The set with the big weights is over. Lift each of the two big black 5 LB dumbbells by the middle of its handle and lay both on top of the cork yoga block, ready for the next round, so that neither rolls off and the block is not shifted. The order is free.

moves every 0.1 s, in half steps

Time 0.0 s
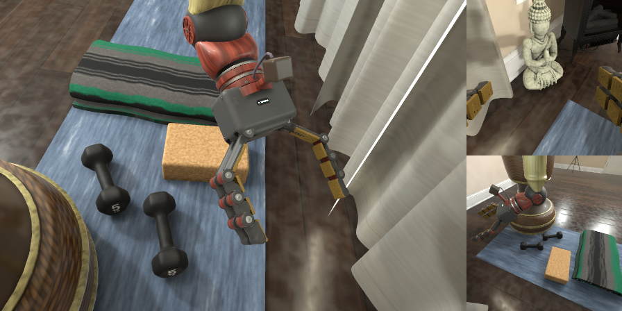C550 R532583297546543422415495447132e488450344

R498496501
R498502501
R500514500e500522500
R499524498e500532500
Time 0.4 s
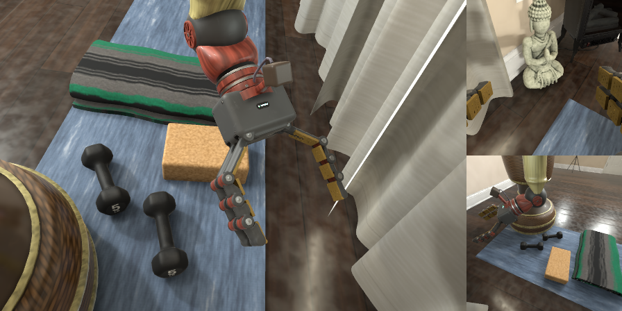C550 R533586297546543422415495447132e488452344

R496524497e500532500
R498508501e499518503
hold
hold
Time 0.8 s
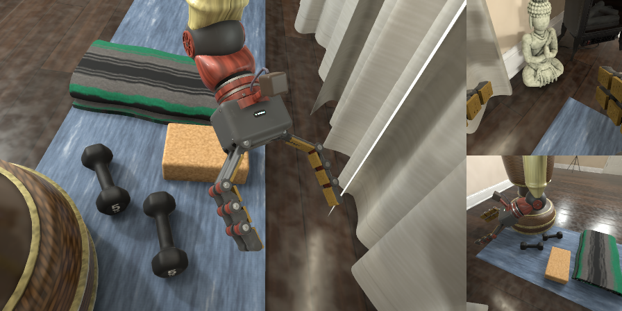C550 R532588297546543422415495447132e488455344

hold
hold
R493504503
R485514510502500499488
R471532518507500501500
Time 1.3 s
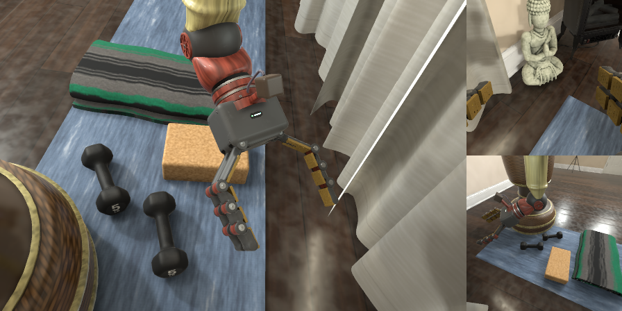C550 R531590297546543422415495447132e487457345

R461544525514500502477
R454550529523498502500
R452550530532498502466
R452548530536502505500
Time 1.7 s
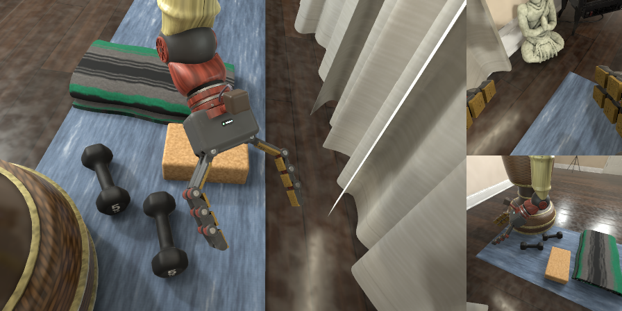C550 R523600303546553429415501447127e485459348

R455546531535502508464
R457546530536502509500
R457546530537502511470
R454546529537504511500
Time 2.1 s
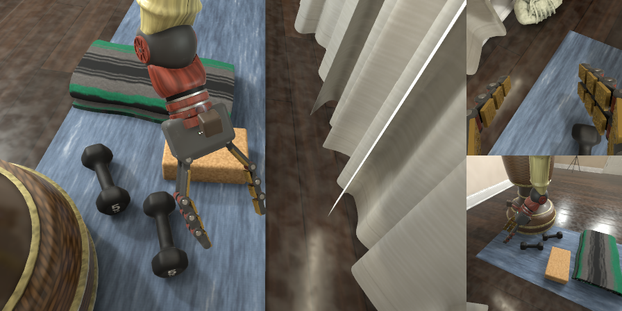C550 R512613311540574447414511450087e484457347

R454546529535504512478
R455546531534506515500
R455546531535506517491
R457546530533506517500
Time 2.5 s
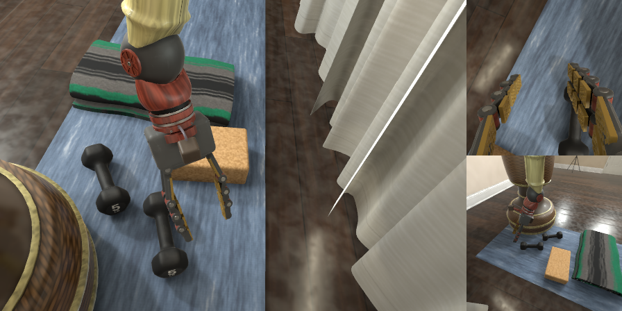C550 R503622316532587463411514456064e485458342

R455548531534506519500
R457548530532508520500
R456548528530508521500
R457554530528508522500e495542458
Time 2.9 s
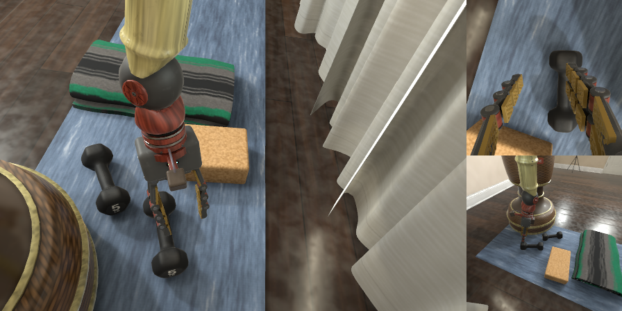C550 R493633323517597482407510464060e485463335

R457556530527506523500
R462554523519504517500
R473550518514504511500
R479542512508502507500
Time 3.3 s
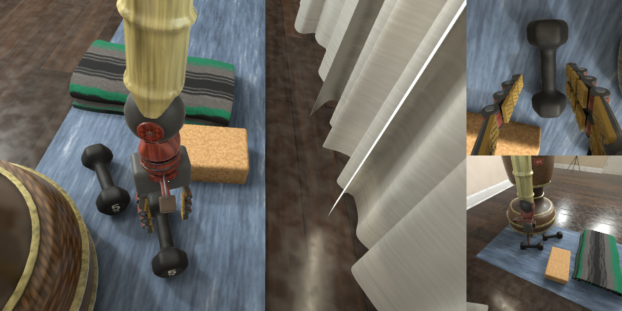C550 R484648329502600498405501470060e478474328

R489528505
R500516504503500501500
hold
hold
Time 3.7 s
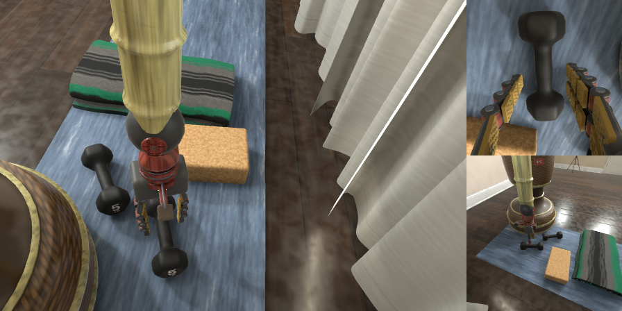C550 R482652330500600500405500470060e473479326

hold
hold
hold
hold
R497494499
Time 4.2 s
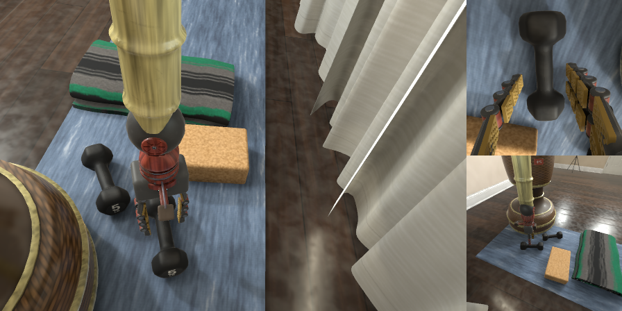C550 R483652330500600500405500470060e472479326

hold
hold
R500498500502500499482
R499508503
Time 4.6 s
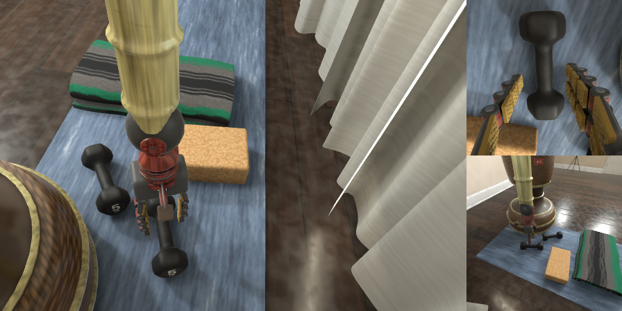C550 R483652330500600500405500470060e471479325

R497520504
R496542506
R499560507
R498568505
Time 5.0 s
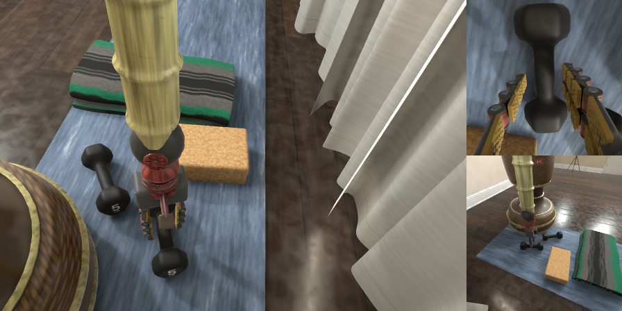C550 R482664331500600500405500470046e471489326

R499566503
R500552500
R500536500
R503522501
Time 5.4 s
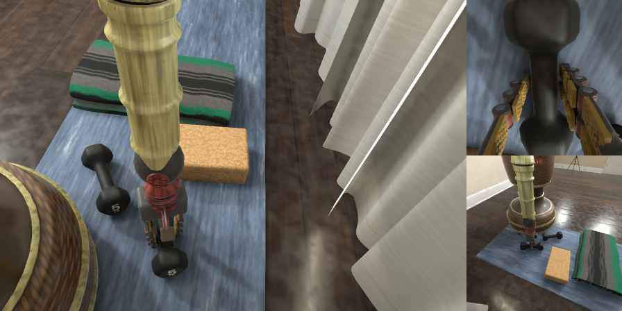C550 R482675331500600500405500470042e470501326

R500514500
R500504500
hold
hold
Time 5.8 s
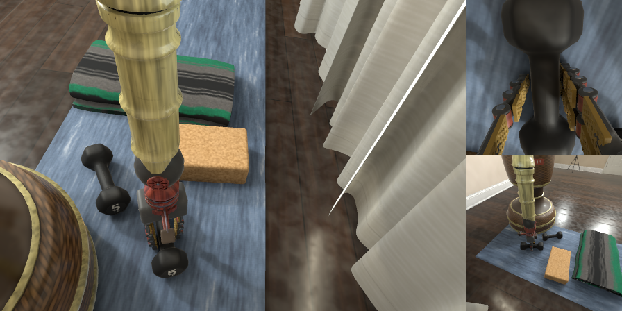C550 R482676332500600500405500470042e470503326

R498498501500500500460
R500496500500500500460
R499496498500500500490
R500498500499500498460
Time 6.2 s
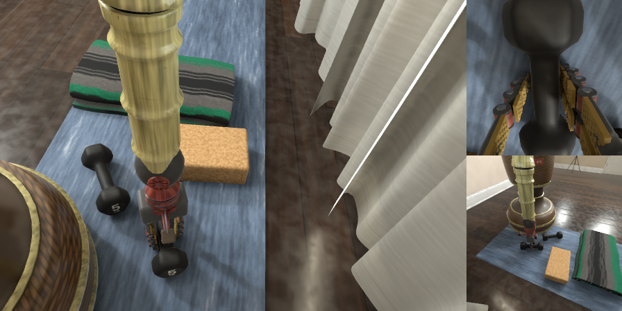C550 R482676331500600500405500470039e471503326

R498498501499500498460
hold
hold
R503496501502500499500
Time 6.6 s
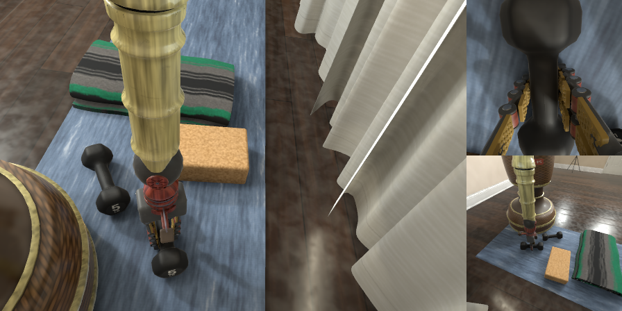C550 R482676331500600500405500470030e473503328

hold
hold
hold
hold
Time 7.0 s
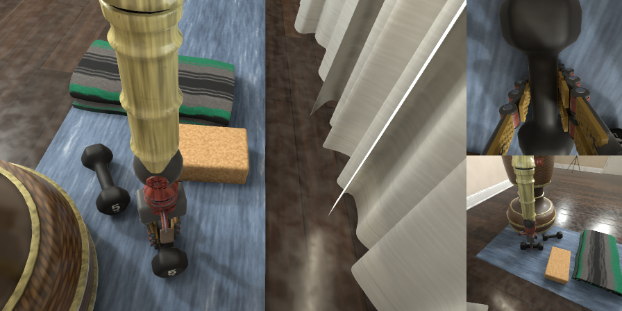C550 R482676331500600500405500470029e471503327

R503492501
R503484501
R503476501
R504464503
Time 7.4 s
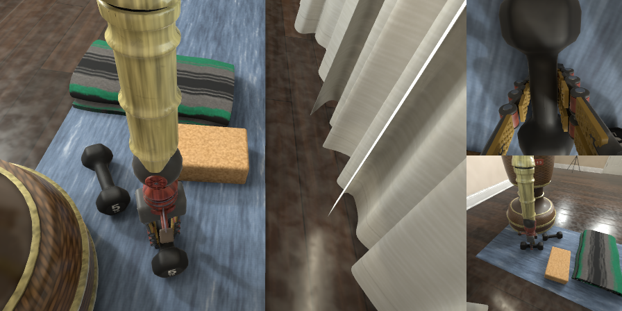C550 R482675331500600500405500470029e470503326

R504450505
R504440509500498500500
R506416517502492499500
R509412527502484499500
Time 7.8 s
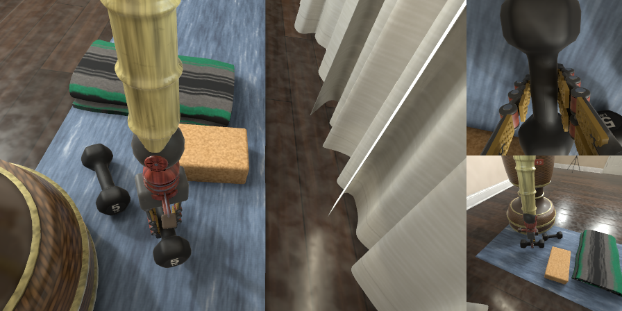C550 R483663334501600501406501466029e469493328

R512422539504476498500
R512436548504470500500e505460529
R515442553505466497500
R522444558505464497500e504470536
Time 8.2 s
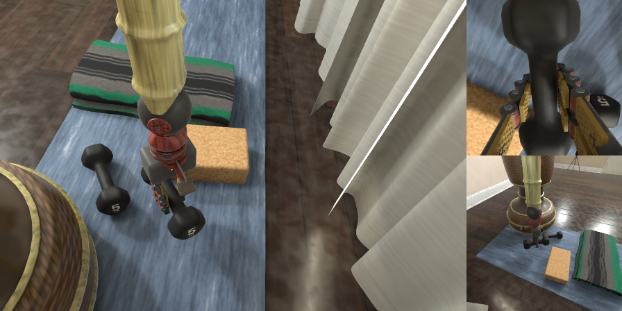C550 R486652345502600504417503444030e467481332

R519450562505462497500e510476539
R520456564505462497500e511482541
R521462566505464496500e502488537
R522462567505464496500e499492534
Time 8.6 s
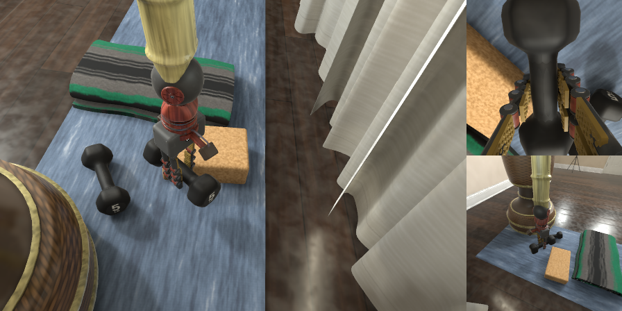C550 R490647359502600507437507423030e467476340

R522464567507464497500e498494532
R524466568507464497500
R522468567505464496500
R522470569505464496500
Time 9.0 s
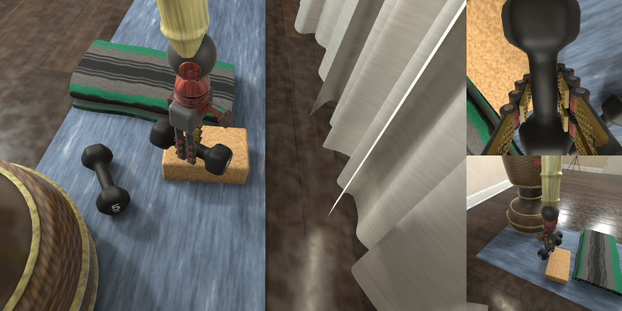C550 R494643374501599511461511408030e466475346

R521474570507464497500
R524476568506464495500
R523478566506466495500
R523480566506468495500
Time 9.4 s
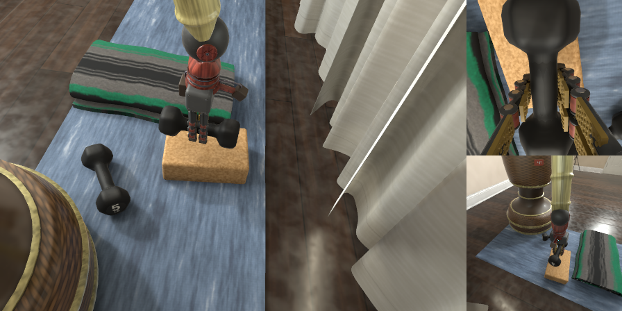C550 R498642389500599515488515402030e464477351

R522482565505474496500
R522486563505480496500
R520490555504488498500
R515492544504494498500
